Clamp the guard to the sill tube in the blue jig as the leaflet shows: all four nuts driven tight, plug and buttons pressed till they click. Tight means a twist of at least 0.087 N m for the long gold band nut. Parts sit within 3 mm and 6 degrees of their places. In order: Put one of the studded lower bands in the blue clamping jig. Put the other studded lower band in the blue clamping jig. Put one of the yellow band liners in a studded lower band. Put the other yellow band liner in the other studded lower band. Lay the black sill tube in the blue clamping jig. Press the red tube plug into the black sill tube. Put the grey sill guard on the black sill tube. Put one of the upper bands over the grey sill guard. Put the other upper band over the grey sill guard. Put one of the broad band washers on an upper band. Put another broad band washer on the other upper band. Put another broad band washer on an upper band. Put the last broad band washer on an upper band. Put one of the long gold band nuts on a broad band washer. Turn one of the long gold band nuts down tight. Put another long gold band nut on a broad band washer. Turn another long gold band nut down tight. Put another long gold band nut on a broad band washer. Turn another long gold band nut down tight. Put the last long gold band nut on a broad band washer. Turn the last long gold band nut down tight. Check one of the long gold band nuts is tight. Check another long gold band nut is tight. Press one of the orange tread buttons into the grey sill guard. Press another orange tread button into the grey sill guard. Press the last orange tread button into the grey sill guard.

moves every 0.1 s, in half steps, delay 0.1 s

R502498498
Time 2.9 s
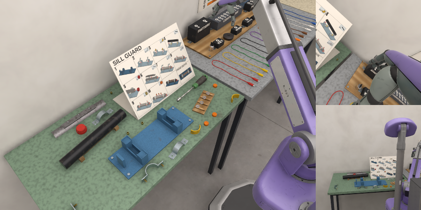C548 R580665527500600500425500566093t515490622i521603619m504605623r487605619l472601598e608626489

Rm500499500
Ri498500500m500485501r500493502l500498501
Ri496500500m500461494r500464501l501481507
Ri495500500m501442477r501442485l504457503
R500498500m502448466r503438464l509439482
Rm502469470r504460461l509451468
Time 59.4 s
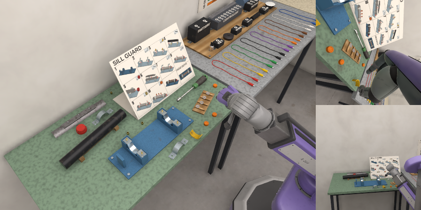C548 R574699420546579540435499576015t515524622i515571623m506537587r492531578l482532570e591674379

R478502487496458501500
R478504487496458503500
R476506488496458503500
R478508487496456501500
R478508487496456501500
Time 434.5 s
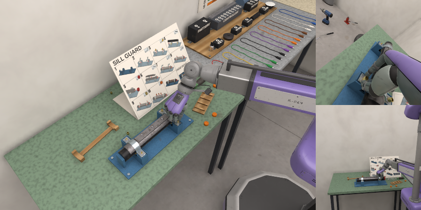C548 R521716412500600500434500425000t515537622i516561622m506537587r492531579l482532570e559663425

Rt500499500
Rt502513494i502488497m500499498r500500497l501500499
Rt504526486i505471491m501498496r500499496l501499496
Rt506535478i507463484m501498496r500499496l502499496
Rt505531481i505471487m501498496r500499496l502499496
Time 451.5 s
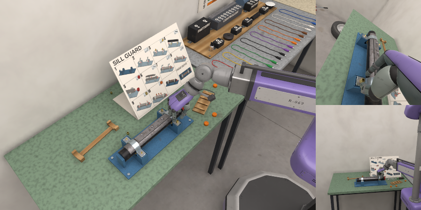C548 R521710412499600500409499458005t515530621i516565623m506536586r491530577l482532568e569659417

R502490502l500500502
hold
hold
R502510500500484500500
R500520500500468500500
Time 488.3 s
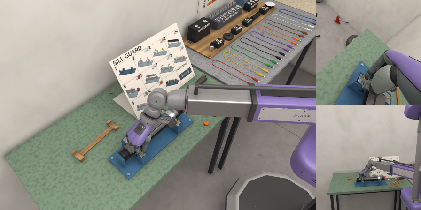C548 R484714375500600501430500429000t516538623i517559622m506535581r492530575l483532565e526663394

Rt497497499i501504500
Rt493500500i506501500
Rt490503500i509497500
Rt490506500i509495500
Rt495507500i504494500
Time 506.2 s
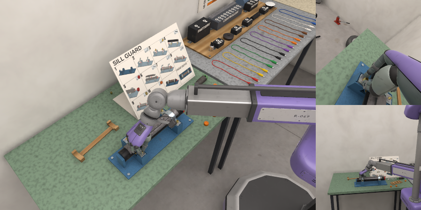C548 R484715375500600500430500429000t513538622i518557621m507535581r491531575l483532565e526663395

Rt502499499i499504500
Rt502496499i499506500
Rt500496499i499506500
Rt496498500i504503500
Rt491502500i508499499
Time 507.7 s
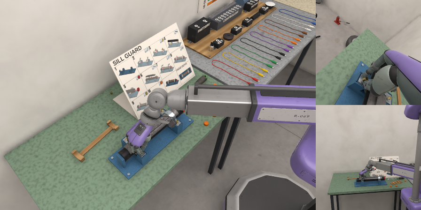C548 R484715375500600500430500429000t509539622i522556621m507536581r491531575l483532565e526663395

Rt508510496i497493498
Ri497492498
Rt507511495
hold
Rt503500499i499502500
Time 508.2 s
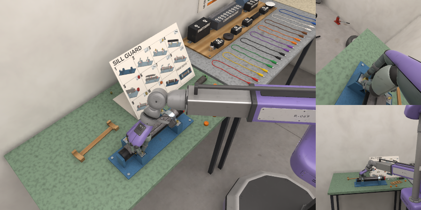C548 R484715375500600500430500429000t513538622i517558621m507535581r491531575l483532565e526663395

Rt502497499i499506500
Rt501496499i499506500
Rt497498500i502504500
Rt492500500i507500499
Rt489504500i510497499
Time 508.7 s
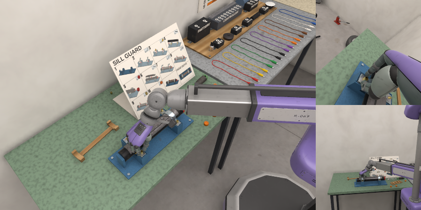C548 R484715375500600500429500429000t515534621i516563622m507535581r491531575l483532565e526663395

Rt491506500i509495500
Rt497507500i504494500
Rt504509499i498492499
Rt508512498i495489497
Rt510510498i496493498
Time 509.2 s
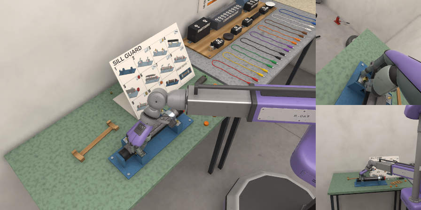C548 R484715375500600500429500429000t507539622i525555621m506536581r491531575l483532565e526663395

hold
Ri498496499
Rt508509496i497496498
Ri497495498
Rt509510496i497494498
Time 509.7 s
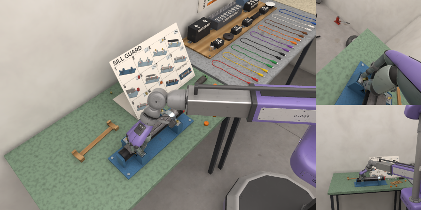C548 R484715375500600500430500429000t509539622i522555621m507536581r491531575l483532565e526663395

Rt508510496i497493498
Rt507511495
Rt506511495i499491497
Rt502501499i498501500
Rt502498499i499504500
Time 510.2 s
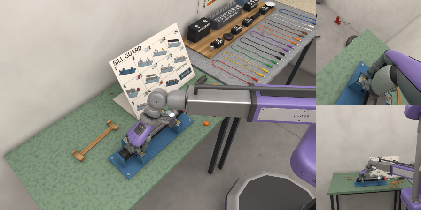C548 R484715375500600500430500429000t514538622i517558622m507535581r491531575l483532565e526663395

Rt502496499i499505500
Rt499497500i501504500
Rt494499500i505502500
Rt490502500i509498500
Rt490505500i510495500
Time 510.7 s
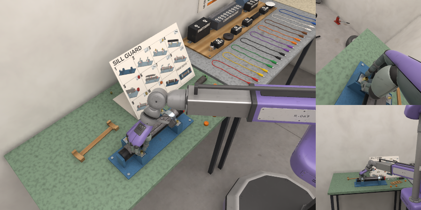C548 R484715375500600500429500429000t514534621i518564622m507535581r491531575l483532565e526663395

Rt494506500i506494500
Rt501508499i500493499
Rt507511498i496490498
Rt509512497i495490497
Rt508508498i496495498
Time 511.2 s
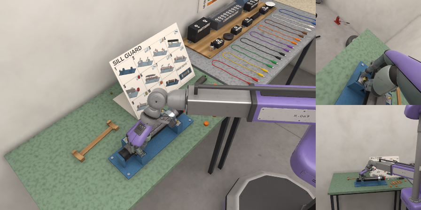C548 R484715375500600500429500429000t507539622i525555621m506536581r491531575l483532565e526663395

hold
Rt508509497
Ri498494498
Rt508509496i497494498
Rt508510496i497493498
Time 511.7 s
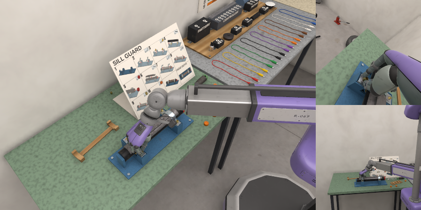C548 R484715375500600500430500429000t510539622i521556621m507536581r491531575l483532565e526663395

Rt508510495
Ri499491497
Rt506511495
Rt502499499i498503500
Rt502496499i499505500
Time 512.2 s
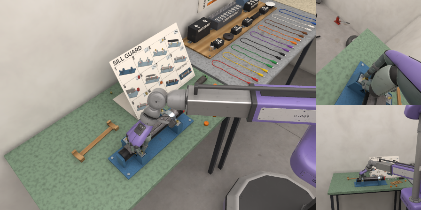C548 R484715375500600500430500429000t515538622i517558622m506535581r491531575l483532565e526663395

Rt500496500i499505500
Rt496498500i503503500
Rt491501500i507500500
Rt489504500i510496500
Rt492506500i508494500
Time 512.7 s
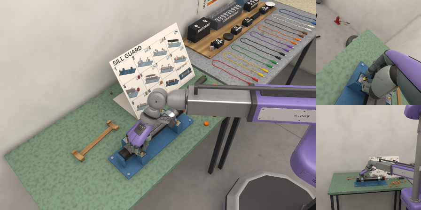C548 R484715375500600500429500429000t512535621i519563622m506535581r491531575l483532565e526663395

Rt498507500i503493500
Rt505509499i498491499
Rt508512497i495490497
Rt509509498i496494498
hold
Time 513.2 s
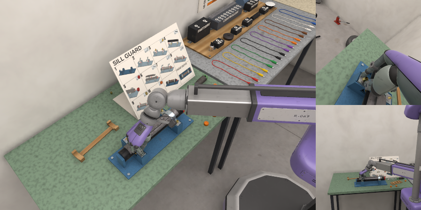C548 R484715375500600500429500429000t508540622i524554621m507536581r491531575l483532565e526663395

Rt508508497i498496498
Ri497495498
Rt508509496i497494498
Rt508510496i497493498
Ri497492498
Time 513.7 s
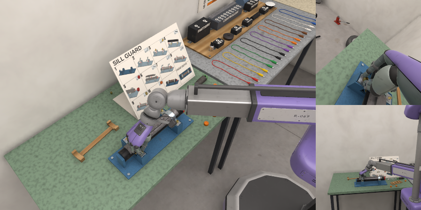C548 R484715375500600500430500429000t511539622i521557621m507536581r491531575l483532565e526663395

Rt507511495
hold
Rt503500499i499502500
Rt502498499i499505500
Rt501496499i499506500
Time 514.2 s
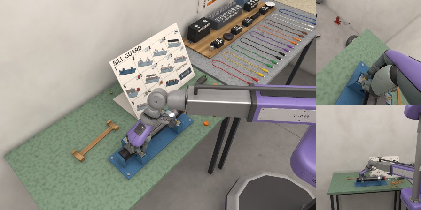C548 R484715375500600500430500429000t515537622i516558621m507535581r491531575l483532565e526663395

Rt498497500i502504500
Rt493499500i506501500
Rt490503500i510497499
Rt490506500i509495500
Rt495507500i504494500
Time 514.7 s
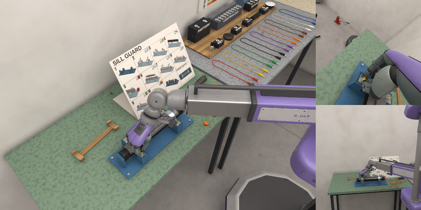C548 R484715375500600500429500429000t510535621i522562622m506535581r491531575l483532565e526663395

Rt502509499i499492499
Rt507511498i495490497
Rt509512497i496491497
Rt508508498i497495498
Ri498496499
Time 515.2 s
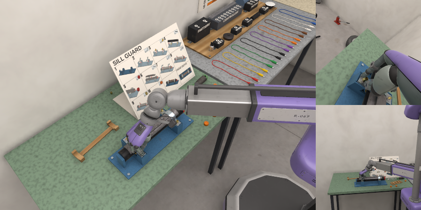C548 R484715375500600500430500429000t507540622i523554621m507536581r491531575l483532565e526663395

Rt508509497i497496499
Rt508509496
Rt508509496i497493498
Rt508510496i497493498
Rt508511495
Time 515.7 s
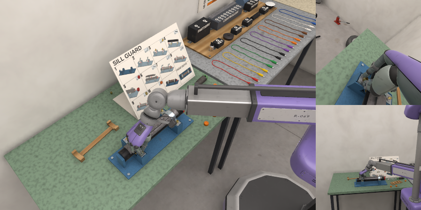C548 R484715375500600500430500429000t511539622i520556621m507536581r491531575l483532565e526663395

hold
hold
Rt503499499i499504500
Rt502496499i499506500
Rt500496499
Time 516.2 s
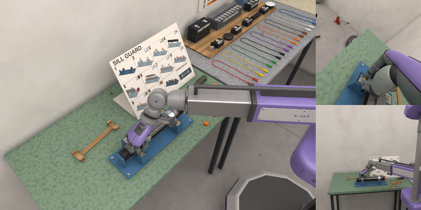C548 R484715375500600500430500429000t515537622i517558622m506535581r491531575l483532565e526663395

Rt495498500i504503500
Rt491502500i508499499
Rt489505500i510496499
Rt493507500i507495499
Rt499507500i501493500
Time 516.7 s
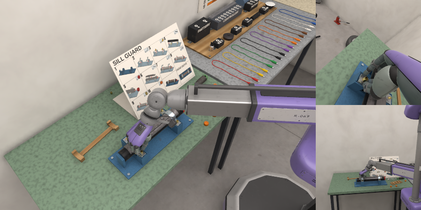C548 R484715375500600500429500429000t508536621i524562622m506535581r491531575l483532565e526663395

Rt506510499i497491499
Rt509512497i495490497
Rt509509498i497494498
Ri497496499
hold
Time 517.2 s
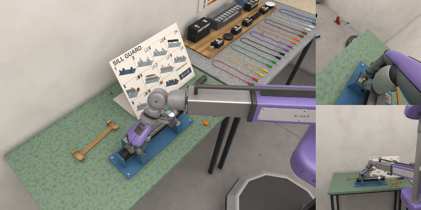C548 R484715375500600500429500429000t508540622i523554621m507536581r491531575l483532565e526663395

Rt508509496i497495498
Ri497494498
Rt508510496i497493498
Rt508510495
Rt507511495i499491497
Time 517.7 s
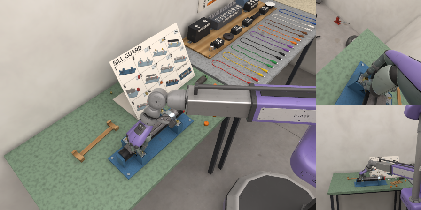C548 R484715375500600500430500429000t512539622i519558622m507536581r491531575l483532565e526663395

hold
Rt502500499i498502500
Rt502497499i499505500
Rt501496499i499505500
Rt497497500i502504500
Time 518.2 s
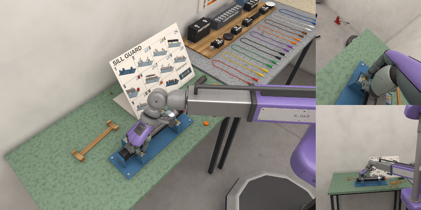C548 R484715375500600500429500429000t515537621i516560622m507535581r491531575l483532565e526663395

Rt493500500i507500500
Rt490504500i510497500
Rt491506500i509495500
Rt496507500i503494500
Rt503509499i498492499
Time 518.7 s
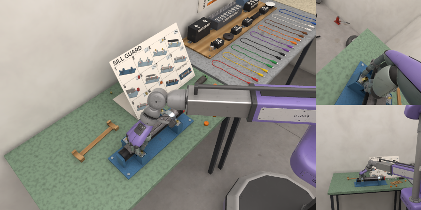C548 R484715375500600500429500429000t506537621i526561622m506535581r491531575l483532565e526663395

Rt508511498i495489497
Rt509509498i496493498
Rt508508498
hold
Rt508509497i498495499
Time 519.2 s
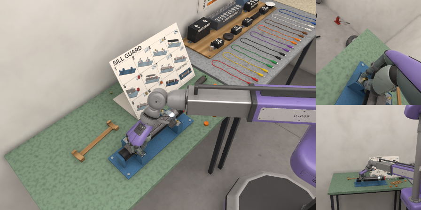C548 R484715375500600500429500429000t508539622i523555621m507536581r491531575l483532565e526663395

Rt508509496i497495498
Rt509510496i497494498
Ri497493498
Rt508511495i498492497
hold
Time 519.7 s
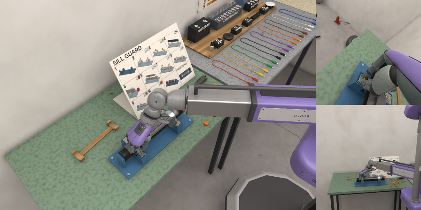C548 R484715375500600500430500429000t512539622i519557622m507536581r491531575l483532565e526663395

Rt503500499i498502500
Rt502498499i498504500
Rt502496499i499505500
Rt499497500i500504500
Rt494499500i505502500
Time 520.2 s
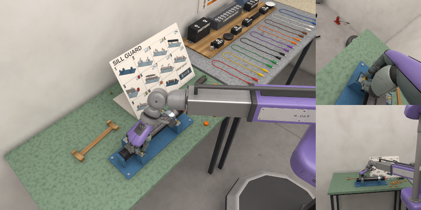C548 R484715375500600500429500429000t516536621i516562622m507535581r491531575l483532565e526663395

Rt490502500i509498500
Rt490505500i510495500
Rt494506500i506494500
Rt501508499i500493499
Rt507511498i496490498
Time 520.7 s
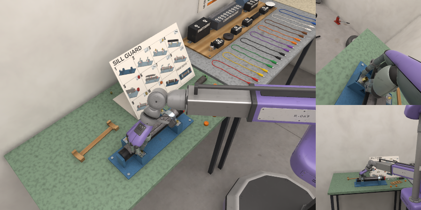C548 R484715375500600500429500429000t505538621i527559622m506535581r491531575l483532565e526663395

Rt509512497i495490497
Rt508508498i496495498
Rt508508498
hold
Rt508509496i498494498
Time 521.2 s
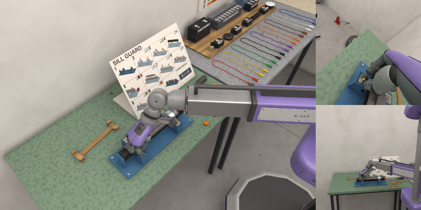C548 R484715375500600500430500429000t509539622i522555621m507536581r491531575l483532565e526663395

Rt508510496i498494498
Ri497493498
Rt507510496
Rt507511495i498491497
hold
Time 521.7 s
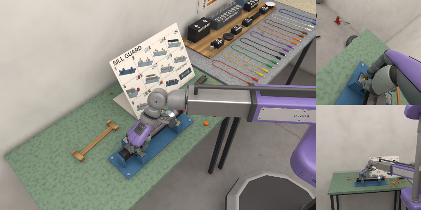C548 R484715375500600500430500429000t513539622i518558622m507535581r491531575l483532565e526663395

Rt503508496i500493498
Rt502501498i500500499
Rt501496499i499505500
Ri499505500
hold
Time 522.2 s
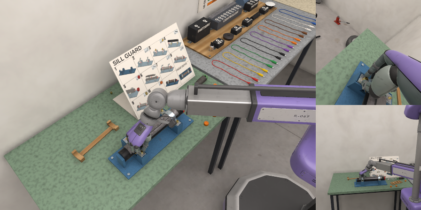C548 R484715375500600500430500429000t515537621i516560621m507535581r491531575l483532565e526663395

Ri500502500
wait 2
Rt500499501i500499501m500500502r500500501l500500501
Rt500498502m500501503r500500503l500500505
Ri500498500l500501505
Ri500499500m500501505l500501502
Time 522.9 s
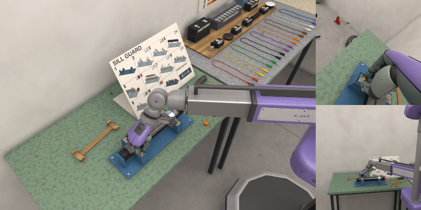C548 R484715375500600500429500429001t515533621i516563622m507535582r491531576l483532566e526663395

Rl500501502
R502500502500504500500i500501500
R502502502500508500500
Rt500500499
Rr500500499
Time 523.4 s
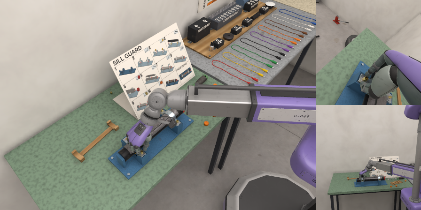C548 R484715375500600500428500431002t515532623i516562622m507536587r491531579l482533570e527663394

R502498502
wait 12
Rt499502501i499503501
Rt500504500i500502500
Rt500505500i500501500
Rt500505500i500499500
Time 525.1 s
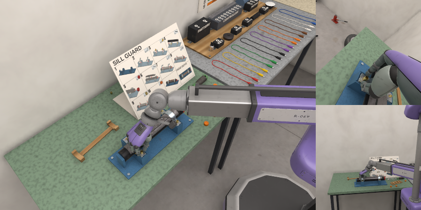C548 R484716375500600500427500432001t515535622i516565622m507536587r491531579l482533570e527664394

Rt500504500i500501500
Rt500504500i499500500
Rt500499500i500499500
Ri500499500
hold
Ri501497500
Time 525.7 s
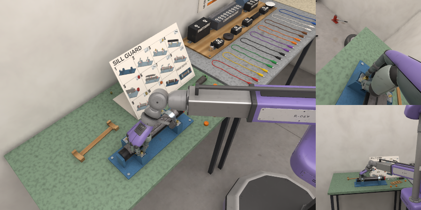C548 R484715375500600500427500432000t515537622i515564622m506536587r491531579l482533570e527664394

Ri501495499
hold
Ri500496499
Rt501508497i501494499m500500499
Rt502521491i503481494m500498496r500499496l500499498
Rt505532482i506468486l501499496
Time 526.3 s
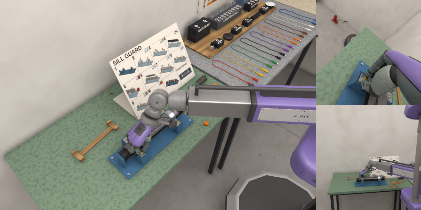C548 R484716375500600500427500432000t515537622i516560622m507536587r491531579l482533570e527664394

Rt505535478i507464481m500498496r500499496
Rt506536478i508463480m500498496r500499496l501499496
Rm500498496r500499496l501499496
Rt506536478m500498496r500499496
Rm500498496r500499496l501500496
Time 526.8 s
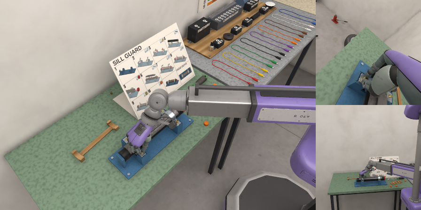C548 R484716375500600500427500432000t515540621i516558621m506535583r492529573l483531563e527664394

R504496501500502500500m500498496r500499496l501500496
R504496501500514500500
R504496501500526500500m501499496r500499496l500500497
R504496499500528502500
R504496501500524502500m501499496r500500496
